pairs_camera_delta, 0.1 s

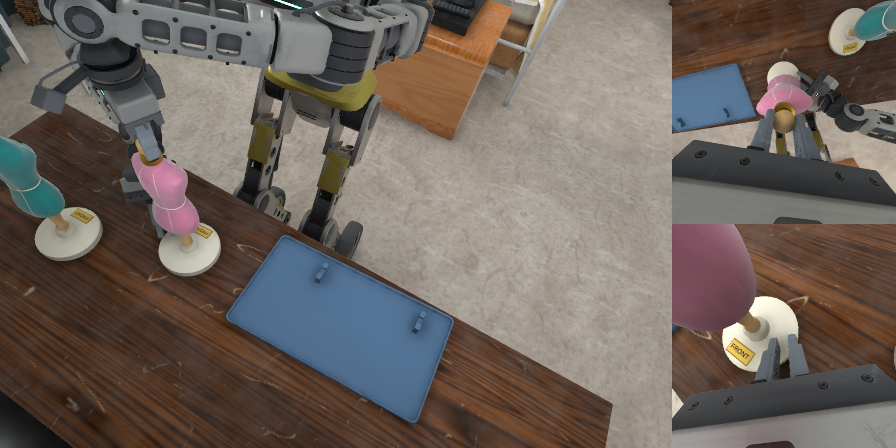R -351 13 863, 14 95 27, -95 21 -23, 13. L -280 -118 614, -9 54 84, -60 -70 39, 26. Base. Camera 794, 8 -54 -84

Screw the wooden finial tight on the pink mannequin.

R: position x=-1 y=+4 z=+7 rotation rx=+0.7 ry=+0.0 rz=+0.2 grip=+1 | L: position x=+0 y=+1 z=+0 rotation rx=+0.0 ry=+0.3 rz=+0.4 grip=-10 | base forward=+0 left=+0 turn_left=+0.0
